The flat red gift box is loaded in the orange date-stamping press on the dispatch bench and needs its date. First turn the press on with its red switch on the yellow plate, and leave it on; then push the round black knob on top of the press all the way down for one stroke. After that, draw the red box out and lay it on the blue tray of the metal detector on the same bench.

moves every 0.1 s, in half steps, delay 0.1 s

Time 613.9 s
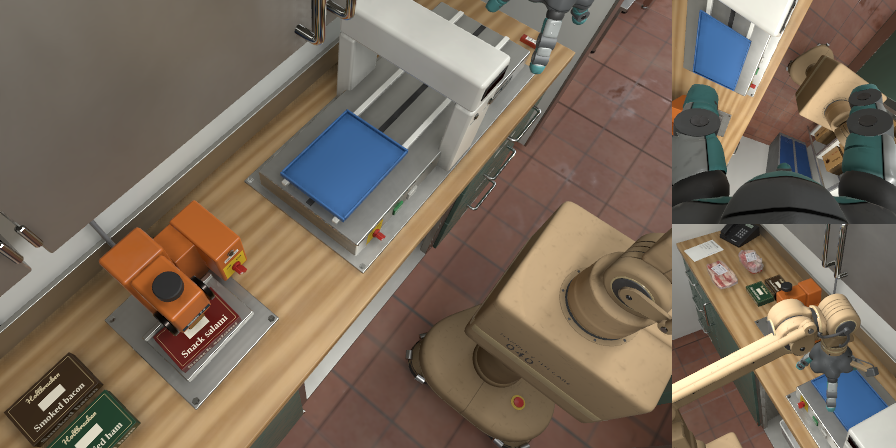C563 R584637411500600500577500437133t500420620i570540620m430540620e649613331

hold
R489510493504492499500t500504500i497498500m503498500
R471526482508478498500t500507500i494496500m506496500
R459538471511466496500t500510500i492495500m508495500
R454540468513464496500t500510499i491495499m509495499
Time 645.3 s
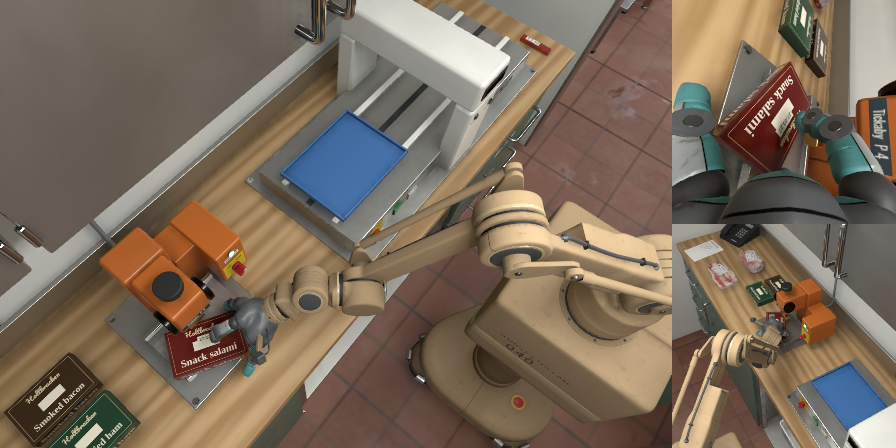C563 R451756314420551470445456571112t500414617i521512619m423545613e569659331

Rm502499502
R506500498
R509500495
R512500492m502499502
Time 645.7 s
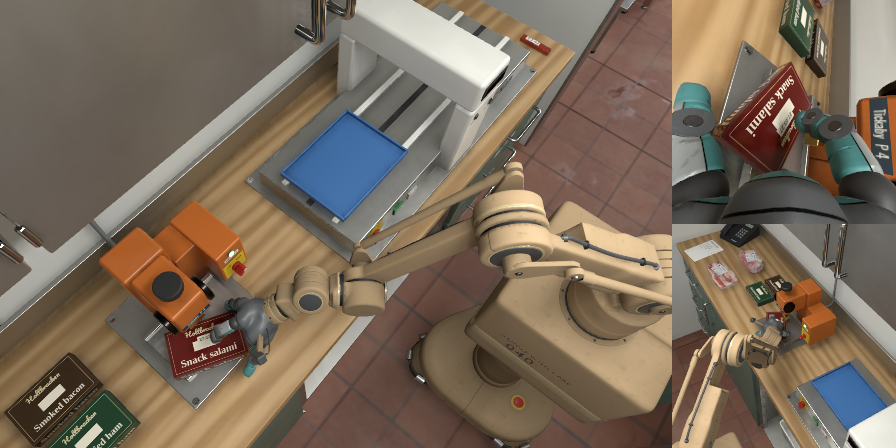C563 R452756314420551469445456571111t500414617i521512619m424544615e569659331

R512500492m503498503
R511500494m505497503
R505500496500502500500m506497504
R494502502498506501500m501500500
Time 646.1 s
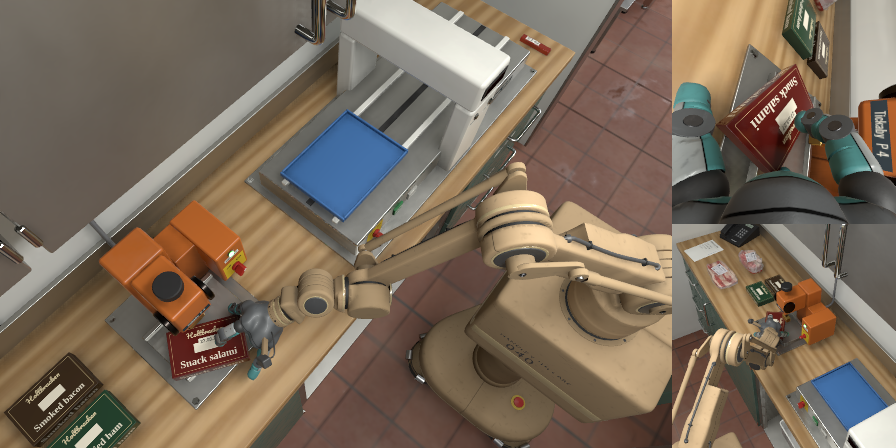C563 R454756312420551470445456571108t500414617i521512619m428542618e569658330

R482504508498512501500m495503496
R468506510498516501500m495503496
R458506505496514501500
R453506496498508501500m495503496
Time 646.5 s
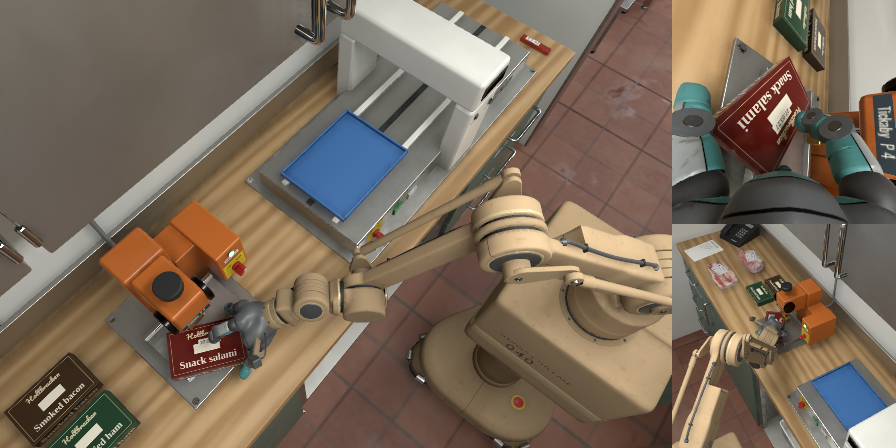C563 R448757314417551476452457576109t500414617i521512619m427542618e568662329

R453508490501504502500
R461506489
R472504492
R486500496m497502498
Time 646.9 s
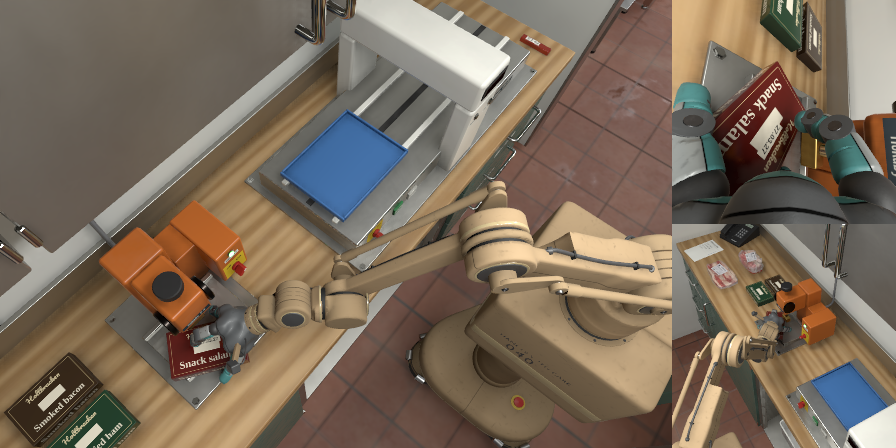C563 R440758312416550478454456577110t500414617i521512619m426543617e565667328

hold
R500500500
Rm499500499
Rt500507503i499499500m508495504
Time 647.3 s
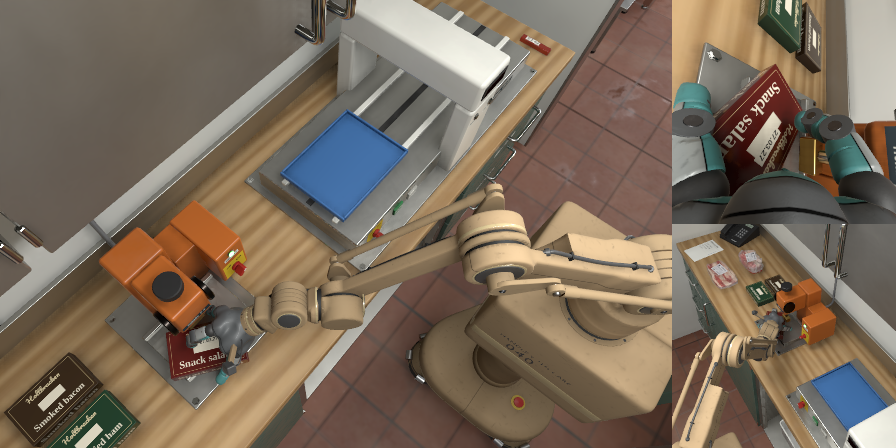C563 R439758311416550478454456577111t500414617i521512619m424544615e565668328

R496500499t500510503i495497502m511494504
R492500496t500509502i495497503
Rt500507501i494496502m506496501
Rt500505500i493496499m505497500
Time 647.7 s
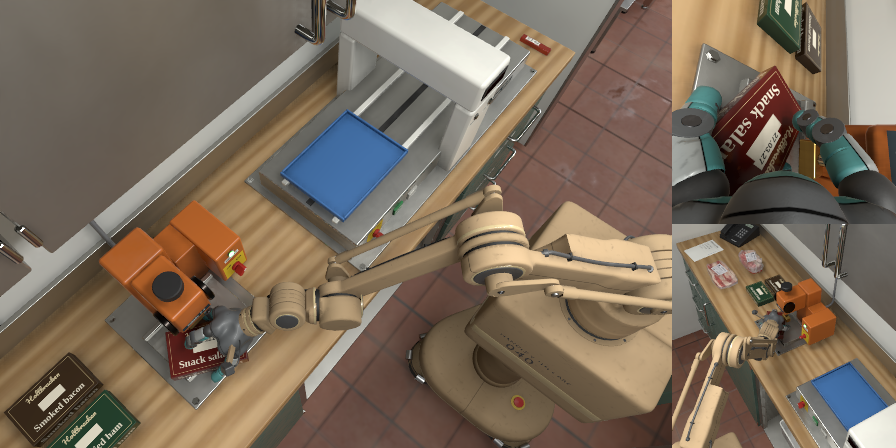C563 R438759311416550478454456577094t500425620i518510623m435538620e564669327

R500498500t500505500m504497500
Rt500505500i495497498m504498500
Rt500505500m504498500
Rt500499500m504498500
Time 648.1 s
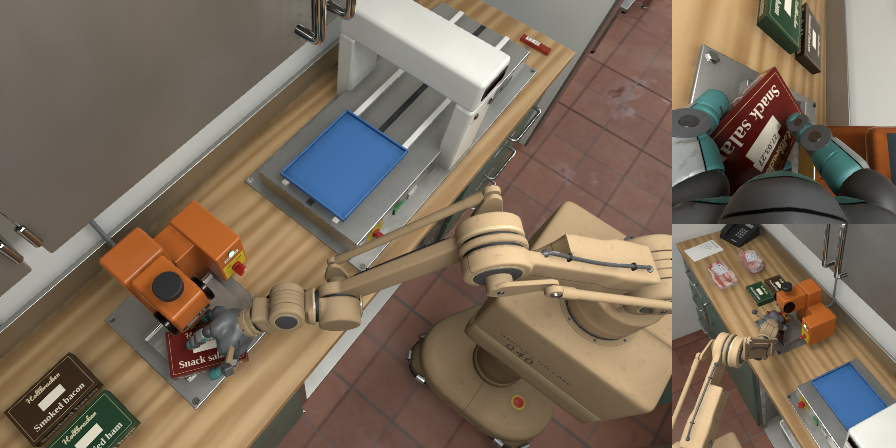C563 R438759311416550478454456577081t500431620i512507621m440534619e564669327

Rt500498500m499500500
R504496501
R510494499
R515492495t500503501m504497501
R520490491t500508501i494496496m511494501
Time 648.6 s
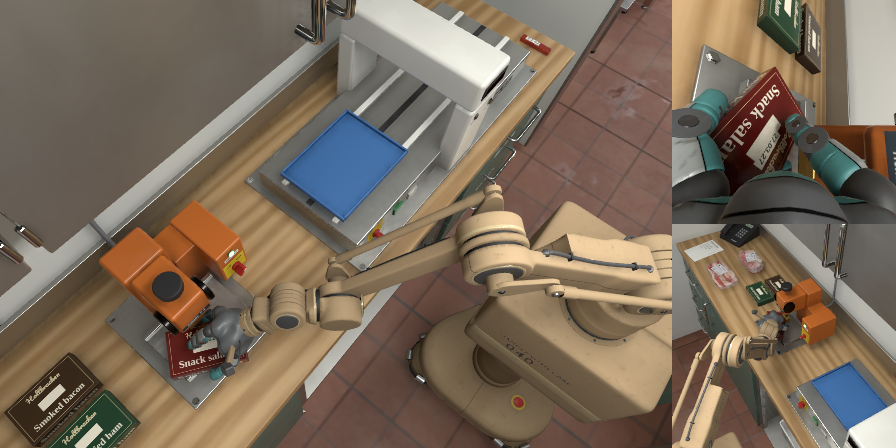C563 R439758311416550478454456577083t500429620i512507621m439535620e565667327

R527490487t500513502i488493492m517490502
R534488483t500512501i488493491m517490501
R541482477t500514500i490494492m518489500
R542476474
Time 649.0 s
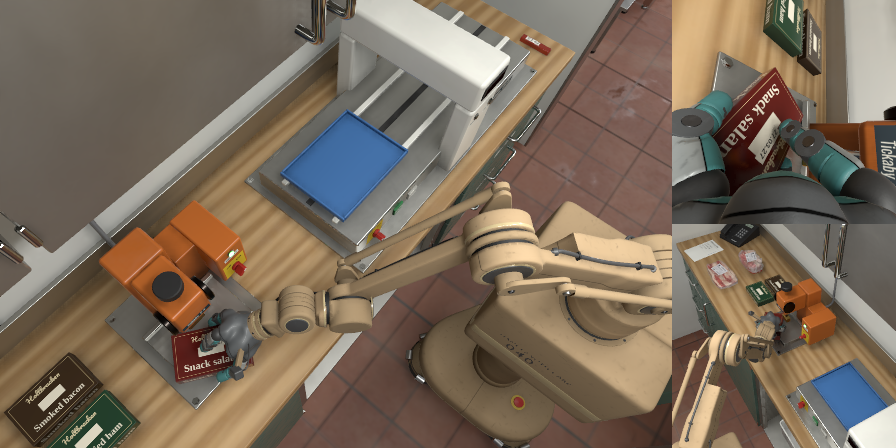C563 R445756308416550478454456577069t500434620i502501614m443533620e568662325

R533478479i498499498
R525482486
R512490492
hold
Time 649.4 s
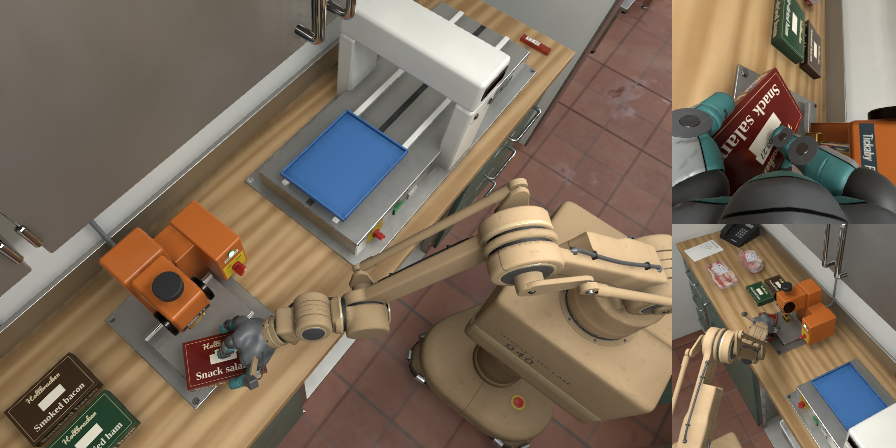C563 R451752304416550478454456577069t500435620i496498610m443533620e571657324

hold
hold
R508494504500502500500
R516488510500506500500
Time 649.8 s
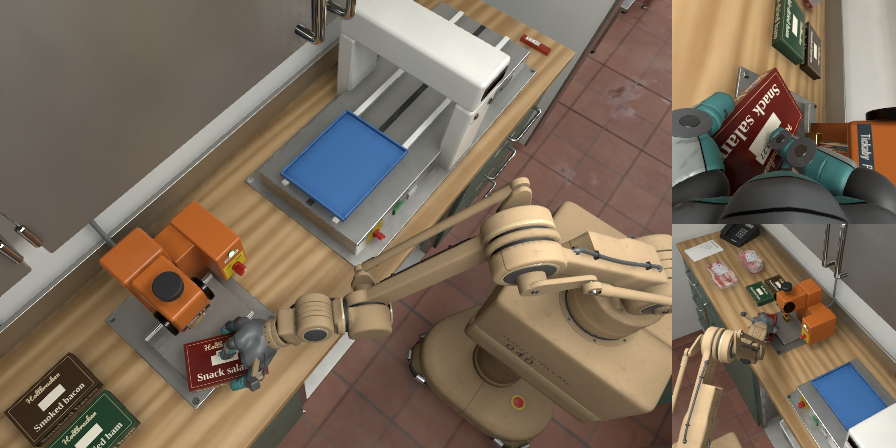C563 R452752304416550479454456578070t500435620i496498609m443533620e571656324

R524482516498510501500
R532478521499514503500
R548468531501520502500
R563458539501526502500
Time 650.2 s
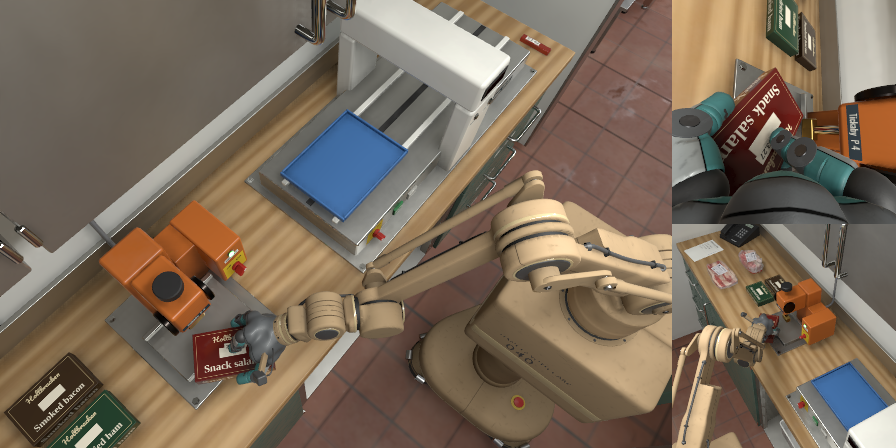C563 R458748308414549486462456582070t500435620i496498609m443533620e575650324

R574450548501530504500
R578448555499532504500
R576452562499532504500
R572458570501532502500
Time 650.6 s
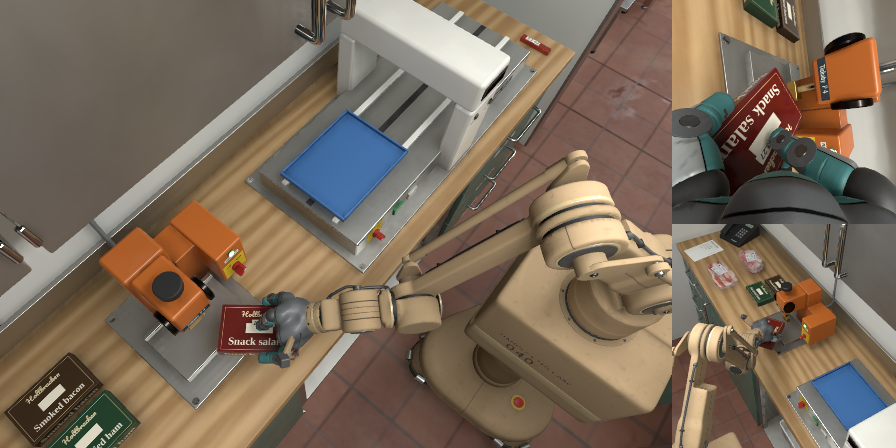C563 R473738319412547505481456588070t500435620i496498609m443533620e586638324

R567466580501532502500
R563474587501530502500i503502503m518491499
R557482593501526502500m518491499
R552488597500524500500m518491500
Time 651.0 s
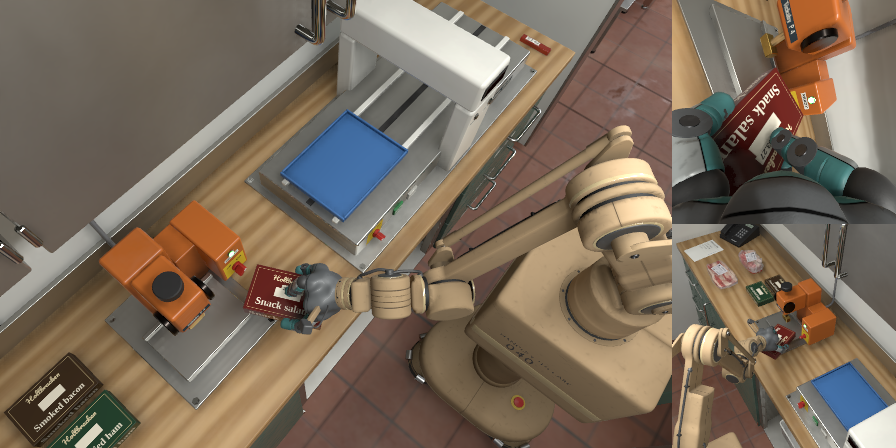C563 R488732339414546524501456590069t500435620i497498610m443533620e593631328

R548492600500524500500m518491500
R547494603500524500500m518491500
R547494603500524500500m518491500
R546494601502524499500m518491500
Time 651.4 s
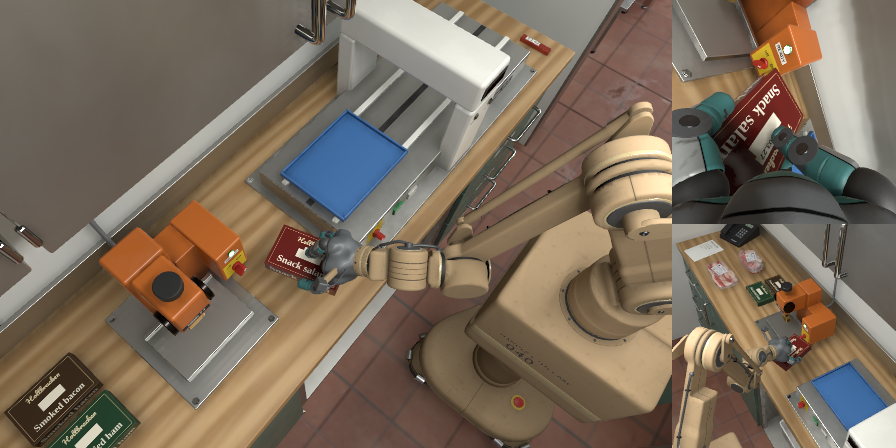C563 R496731357419546536514456589069t500435620i497499611m443533620e597628335

R548494600502524499500m518491500
R546494601500522500500m518492500
R545494603500522500500m518492500
R541496603500520500500m518492500
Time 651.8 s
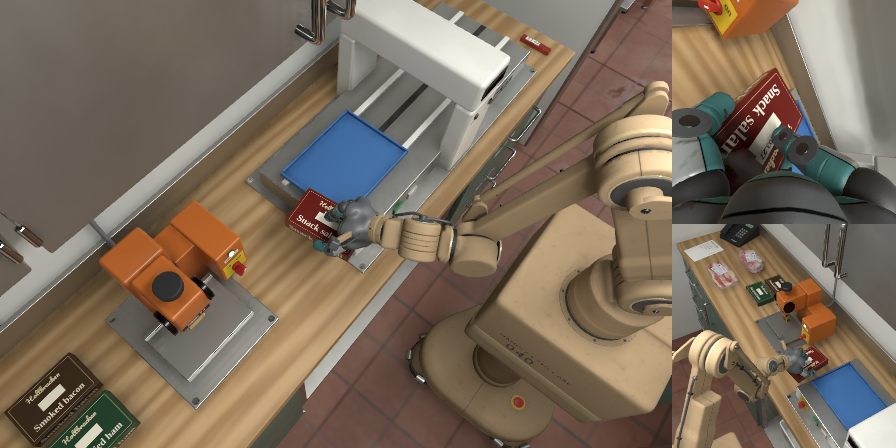C563 R505730378425546548527456585068t500435620i498499611m443533620e601627341

R535498604500516500500m518492500
R529500606500512500500m518492500
R523504608502508499500m518492500
R519506607502506499500m518492500
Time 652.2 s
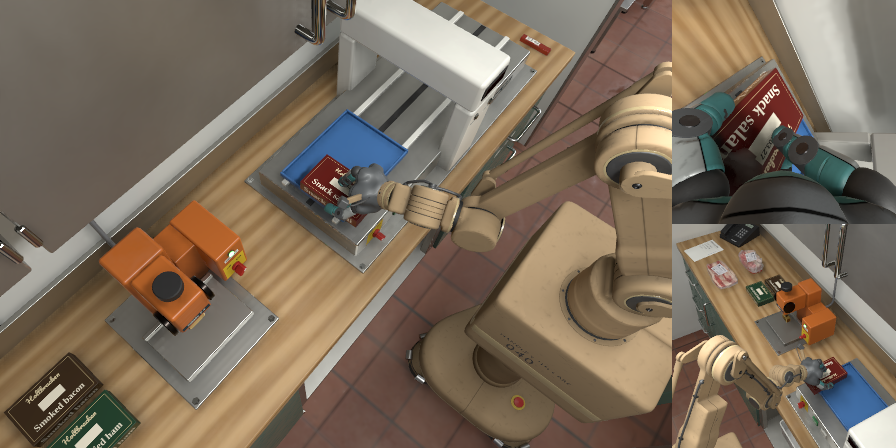C563 R511730399430546554535456583068t500435620i498499611m443533620e602627350

R513508609m518492500
R512510603m518492500
R508524579500500500500m518492500
R505538551m518492500
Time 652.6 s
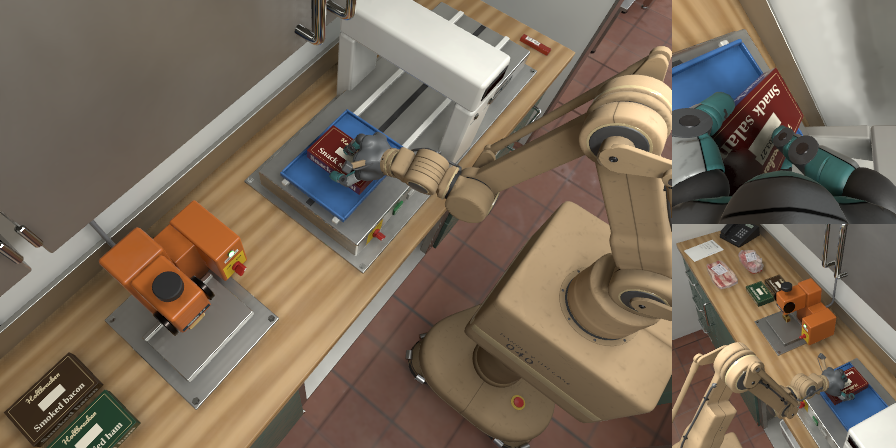C563 R514735421430546555536455582068t500435620i498499611m443533620e601631360

R503542522m518492500
R502534508m518492500
R502524499m519492500
R499518498m519492500
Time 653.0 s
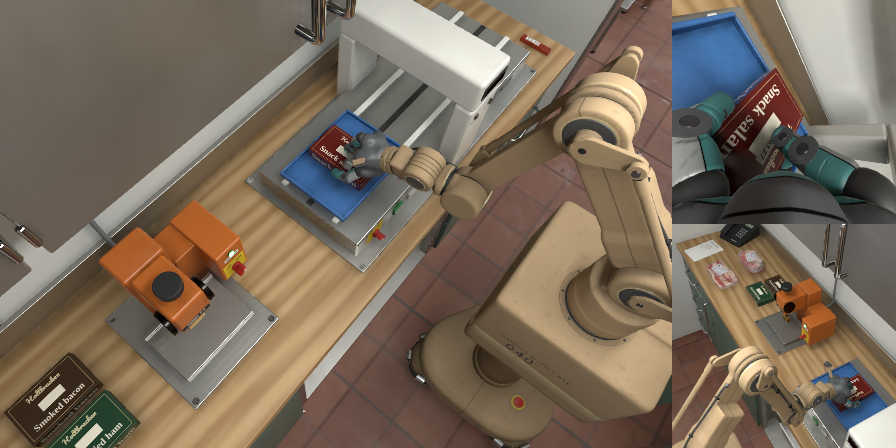C563 R514741423430546555536455582068t500435620i498499611m443533620e596637365

R499510498m519493500
Rm518493500
Rm518493500
Rm519493500
Rt500508501i501500501m514495501
Rt500503500m505498500
R500502500t500499500m499500500
R502500499
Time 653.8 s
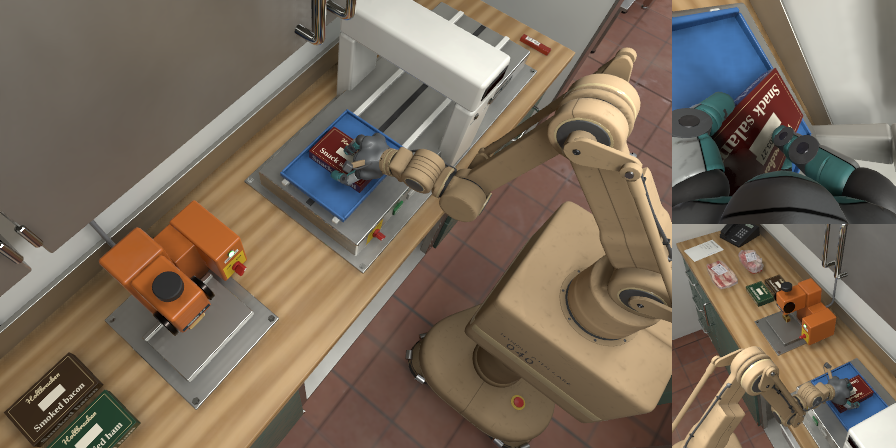C563 R514742423430546555536455582071t500433619i498499611m441534619e596637365

Rt500499500
R501498497m500500501
R501494497t500498501i502501502m499501501
R503474497t500494500i508504506m495503500
R508452493t500492501i514508510m492505500
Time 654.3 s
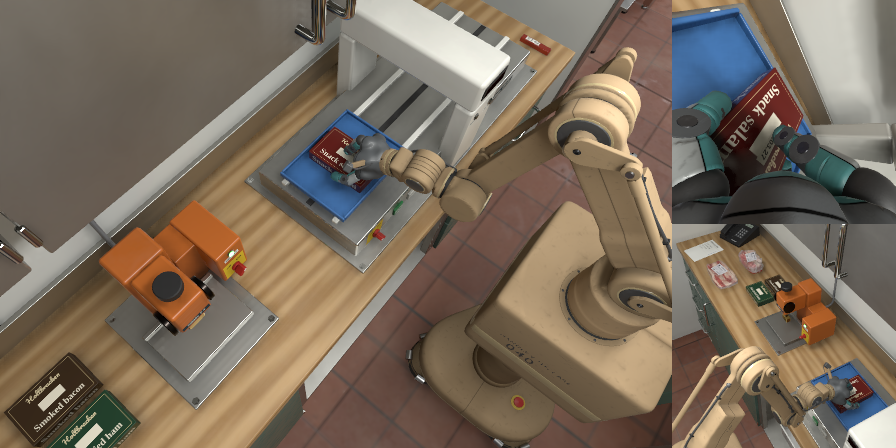C563 R514741422430546555536455582073t500431620i499499612m439535620e597636364

R522434483t500489500i519511507
R535424472t500494501i523514505m495503500
R551422461t500496499i526515501
R560426452i528516500
